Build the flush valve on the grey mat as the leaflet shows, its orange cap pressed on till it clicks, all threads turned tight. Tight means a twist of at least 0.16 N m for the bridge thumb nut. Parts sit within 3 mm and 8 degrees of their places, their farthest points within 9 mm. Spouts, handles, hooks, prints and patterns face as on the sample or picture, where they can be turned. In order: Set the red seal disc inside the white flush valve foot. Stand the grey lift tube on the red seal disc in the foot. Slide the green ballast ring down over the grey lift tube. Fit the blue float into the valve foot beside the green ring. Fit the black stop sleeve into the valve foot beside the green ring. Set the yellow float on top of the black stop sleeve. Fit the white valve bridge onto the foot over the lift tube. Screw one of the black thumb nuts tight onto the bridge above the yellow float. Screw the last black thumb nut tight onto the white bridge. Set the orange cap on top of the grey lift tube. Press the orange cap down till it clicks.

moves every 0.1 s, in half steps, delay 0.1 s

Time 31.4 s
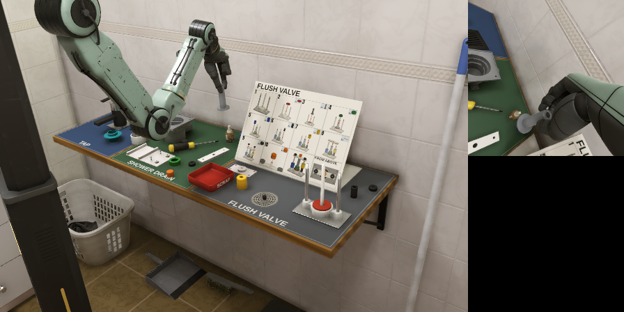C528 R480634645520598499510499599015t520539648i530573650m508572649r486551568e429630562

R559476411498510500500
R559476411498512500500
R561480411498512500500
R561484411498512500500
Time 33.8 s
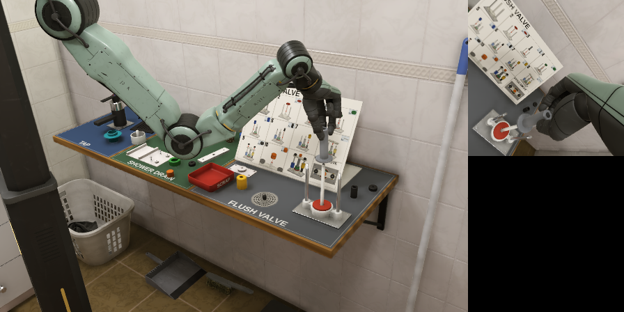C528 R554630531517598489555500584015t519538649i530573650m508572650r486551568e461622517

hold
hold
hold
hold
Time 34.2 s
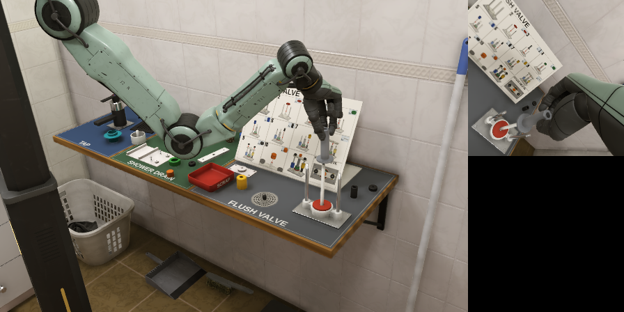C528 R554630531518598488555500584015t519538649i530573650m508572650r486551568e462622516

R500500502
hold
R500500502
hold
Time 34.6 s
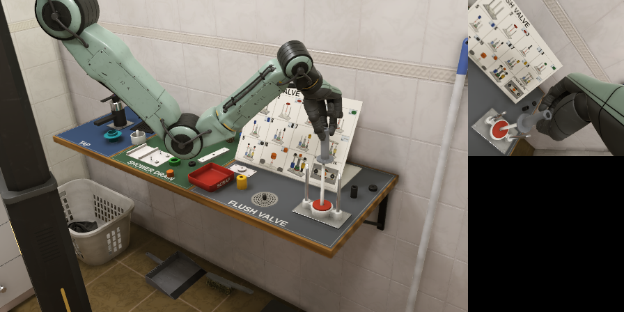C528 R554630531518598488555500584015t519538649i530573650m508572650r486551568e462622516

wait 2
R500504498502500504500
R498508496503500506500
R500514496502500504500
R500518498504500504500
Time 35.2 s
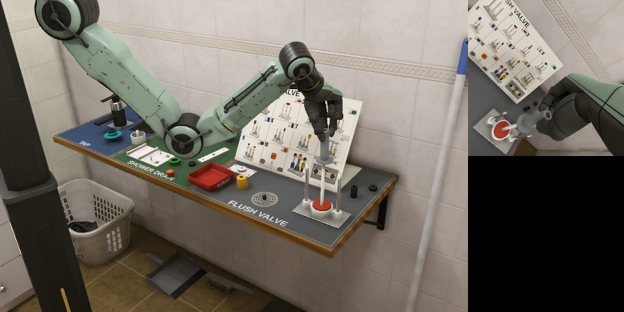C528 R554631531515598489555500584015t519538649i530573650m508572650r486551568e462622516

R498518498
R500520498
R500530500
R500540500
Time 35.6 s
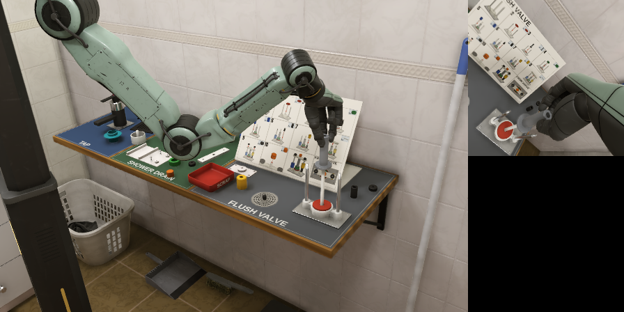C528 R554636530514599491555500584015t519538649i530573650m508572650r486551568e461623516

R500550500
R498558500
R498562500
R498562500
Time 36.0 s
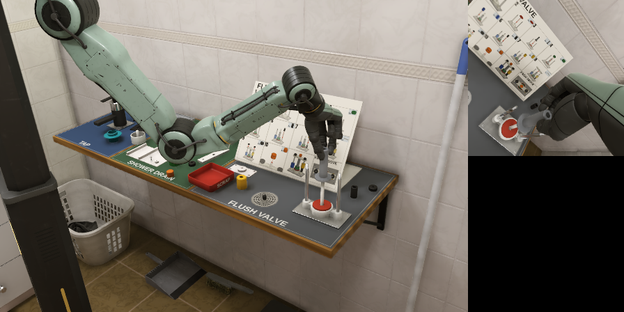C528 R554647530514599491555500584015t519538649i530573650m508572650r486551568e457626516

R500560500
R500560500
R500550500
R500538500
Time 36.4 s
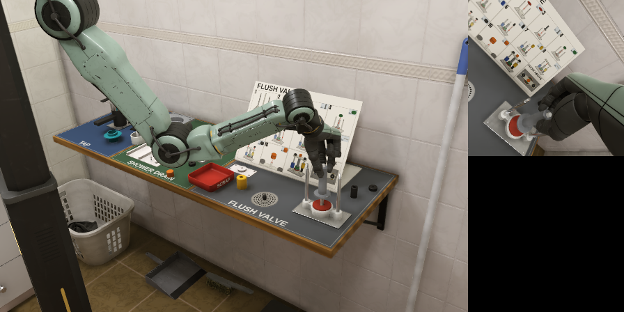C528 R554661530513599491555500584015t519538649i530573650m508572650r486551568e452628517

R498526500
R498516500
R500508500
hold
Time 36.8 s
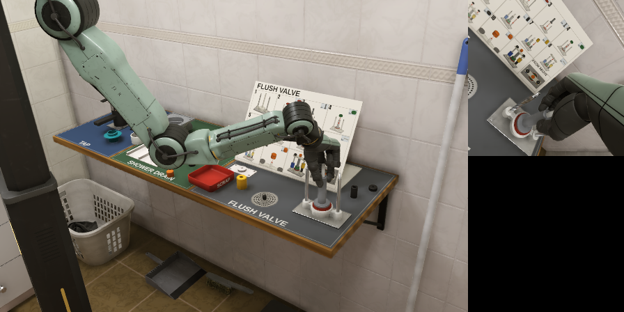C528 R554667530514599491555500584015t519538649i530573650m508572650r486551568e451629517

hold
R500500500t501509498i500495499m500497499
Rt500503499i500498499m500499499
Rt500499500i500501500m500501500
hold
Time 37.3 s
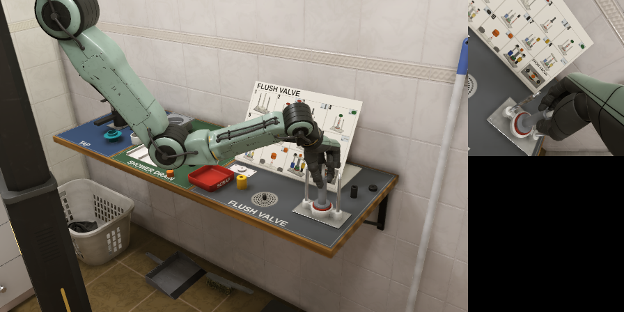C528 R554668530514599491555500584015t519538649i531573650m508573650r486551568e451629517

Rt500499500i499501500
Ri500501500m500501500
Rt500497500i500503500m500503500
R500496500t500493500i500507500m500509500r500499503
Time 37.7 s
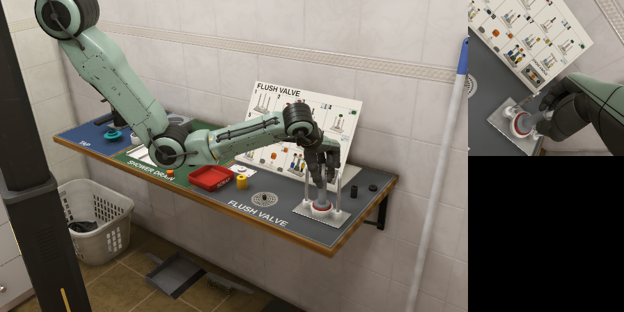C528 R554668530514599491555500584019t519536649i530575650m508574650r486551568e451629517

R500484500t500491500i500510500m500511500r500498507
R500464500t500490500i500511500m500511500r500497508
R500438500t500490500i500511500m500510500r500498507
R496416502t500489500i500511500m500510500r500500505
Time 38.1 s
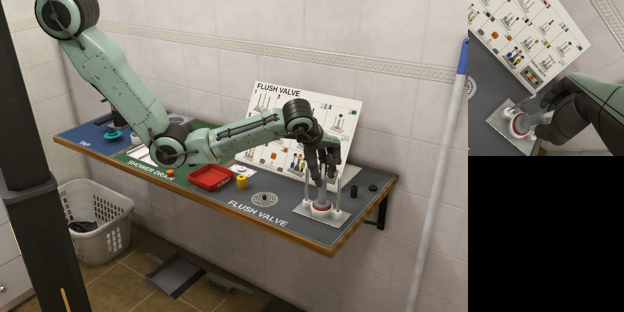C528 R554664530514599491555500584038t519527649i531585650m508585650r486549574e451629517

R489408509500502502500t500490500i500510500m500510500
R474418521r500500502
R446460542500502504500
R424500558502504504500
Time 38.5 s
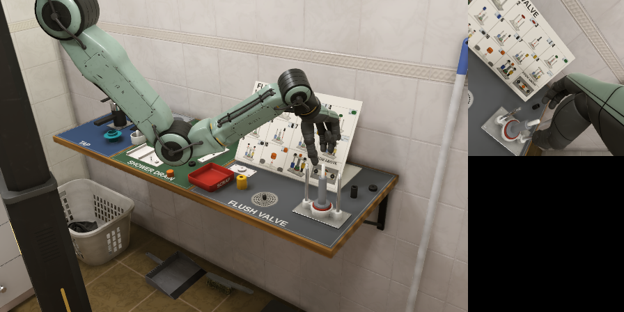C528 R551645532514599491555500583062t519516649i531597650m508597650r486549579e455627517

R416516563502506504500t501499500
R414522563502506504500
R416524561502504504500
R418524561502504504500
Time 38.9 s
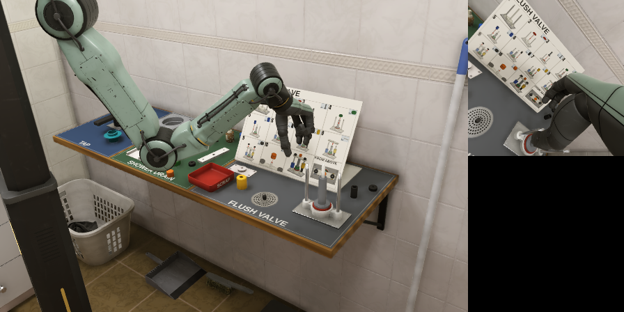C528 R533647546512599492559500581064t519514649i531598650m508598650r486548579e440635523

R418522561502506504500
R416522561502506504500
R416522561502504504500
R418522561502504504500
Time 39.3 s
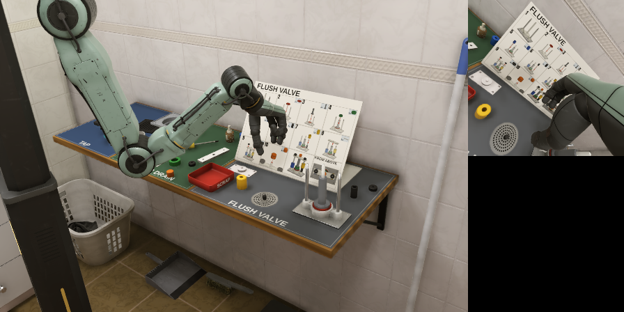C528 R515652559509599493562500578064t520514649i531598650m508598650r486548579e423640526

R418522561502504504500
R418522561504504504500
R418522561504506502500
R418522559502506502500
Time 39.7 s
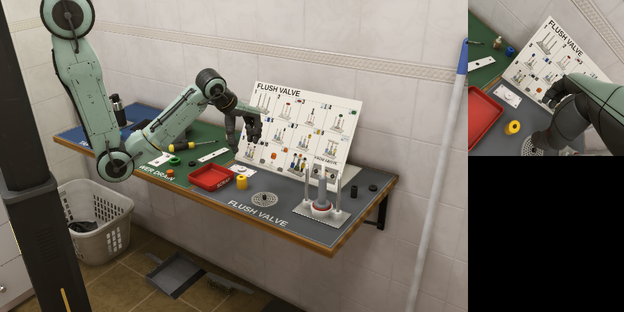C528 R496657573507600494565500576064t520514649i531598650m508598650r486548579e407643525

R418522559502504504500
R420522561504504504500
R422520561504504504500
R422520559504504504500
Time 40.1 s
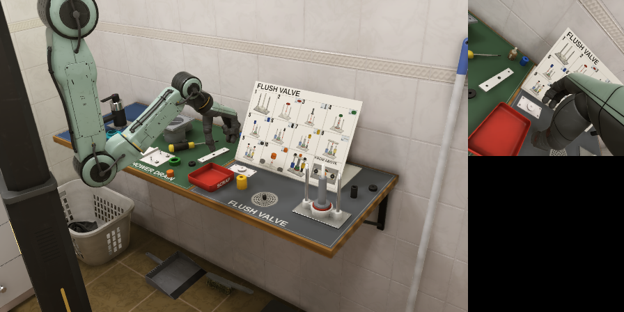C528 R478662587505600495568500573064t520514649i531598650m508598650r486548579e395643519

R422522557502504504500
R422522557502504504500
R424520556504504504500
R424520556504504504500
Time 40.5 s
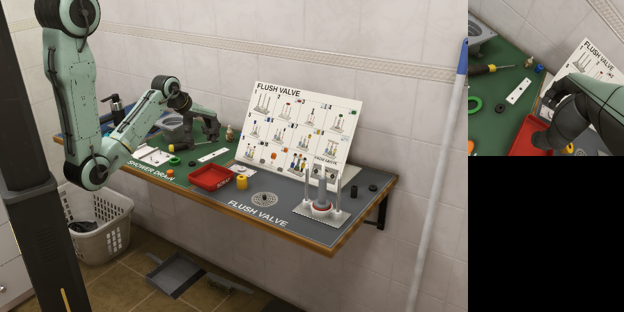C528 R460666600503600497571500570064t520514649i531598650m508598650r486548579e393642513

R424524556502504504500
R422530559502506504500
R431542554502506504500
R442550544502504504500
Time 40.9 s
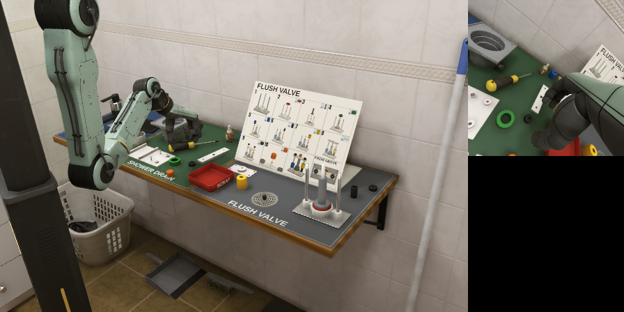C528 R442672613502600498574500567064t520514649i531598650m508598650r486548579e397642513

R459544529
R476530517502502502500
R491516507
hold
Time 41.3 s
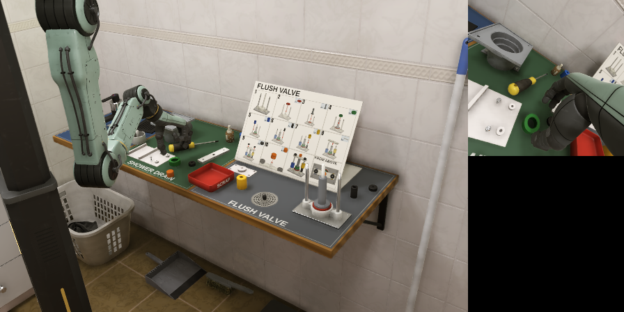C528 R433681620501600499576500565064t520514649i531598650m508598650r486548579e399643515

hold
hold
hold
hold
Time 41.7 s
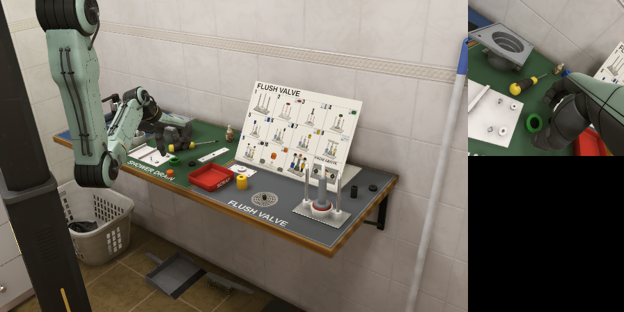C528 R433682620500600500576500565064t520514649i531598650m508598650r486548579e399643514

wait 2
R500512498t500503500i500497500m500497500
R500524498t500505500i500495500m500495500
R500530498i500495500
R500532498502500500500t500504500i500495500m500495500
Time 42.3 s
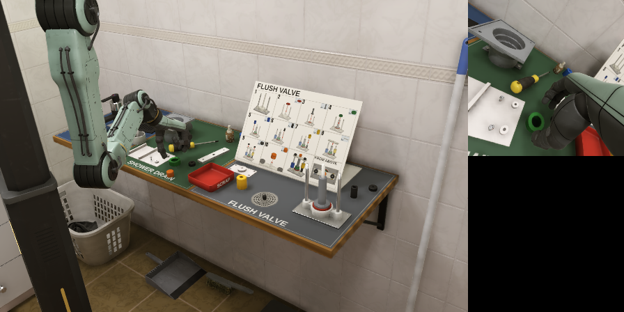C528 R433685620500600500576500565058t520517649i531595650m508594650r486548579e399642514

R500532500t500504500i500495500m500495500
R500528500t500504500i500495500m500495500
R500520500t500504500i500495500m501495500
R500512500t500504500i500495500m501495500
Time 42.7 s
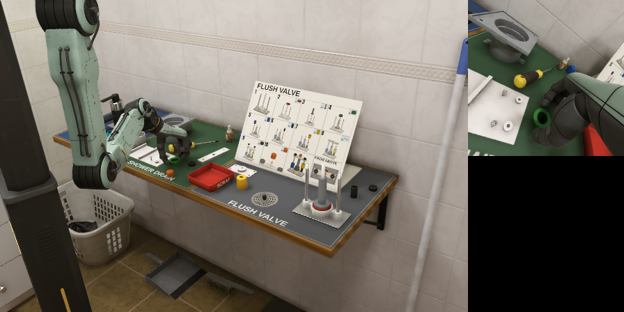C528 R433692620500600500576500565047t520522649i531588650m508588650r486548579e398642512

R500506500t499504500i500495500m500495500
Rt499505500i500495500m500495500
Rt500505500i500495500m500495500
Rt500502500i500499500m500499500
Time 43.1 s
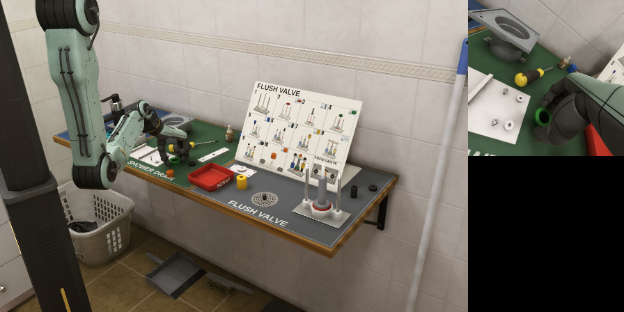C528 R433693620500600500576499565038t519525649i531583650m508583650r486548579e398642512

Rt501506499i500498500m500498499r500500499
Rt501511498i499497499m500496498r500500496
Rt501513497i499495498m500495498
Rr500500496
R502498500t501513498i500493499m499492498r500500497
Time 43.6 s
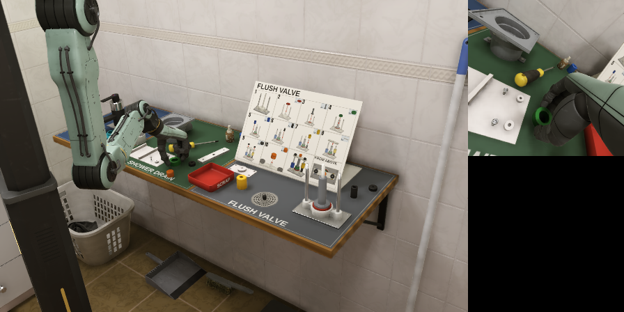C528 R433693620500600500576499565037t520527649i530583650m509583650r486548576e398642512

R502486500r500500497
R504470498r500501497
R515448488500498500500m500493498r500501497
R532434477500496500500
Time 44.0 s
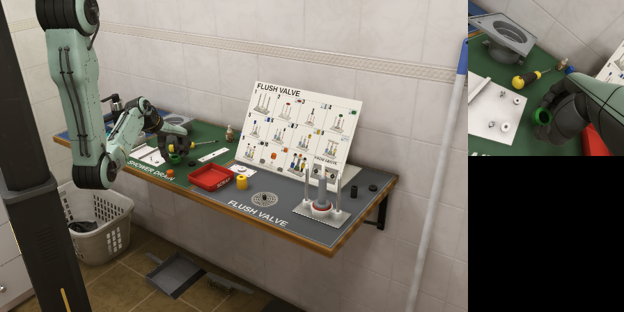C528 R433688620500600501576499565036t520526649i531582650m508582650r486549572e398642512

R554436460500496500500r500501497
R569446448498494500500
R573456446498494500500
R573458448500494500500r500502499
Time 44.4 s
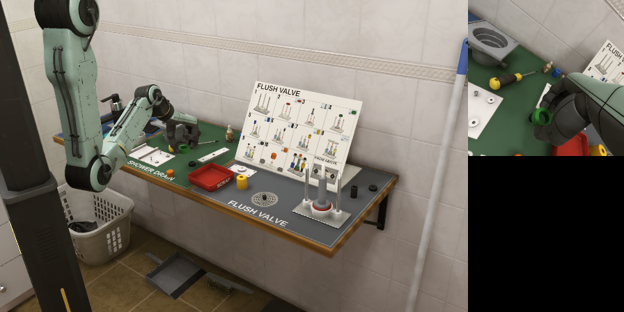C528 R446675610500600501573500569036t520526649i531582650m508582650r486550569e395642510

R571460448500494500500
R571460448498494498500
R571458448498494498500
R571458450500494498500
